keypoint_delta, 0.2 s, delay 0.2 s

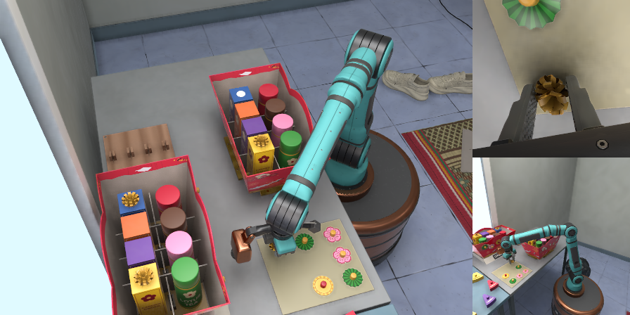R 117 1170 653, -4 99 15, 27 16 -95, 32. Base. Camera 1188, 0 77 64, 100 -1 0

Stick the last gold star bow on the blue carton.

R500400504502502489496498510 B500500500
